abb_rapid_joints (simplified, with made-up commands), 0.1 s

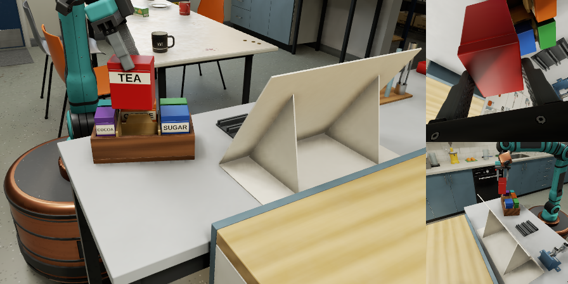R joints 49 4 83 20 85 -69, 554 -455 1097, 35 12 -93, -34 94 -1, 56. Base. Camera 951 -1110 1334, -27 83 -49, 94 33 3
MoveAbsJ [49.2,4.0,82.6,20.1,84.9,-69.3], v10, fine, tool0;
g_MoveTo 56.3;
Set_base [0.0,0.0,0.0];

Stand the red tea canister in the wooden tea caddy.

MoveAbsJ [48.6,1.6,86.4,21.0,86.5,-76.0], v200, fine, tool0;
g_MoveTo 46.3;
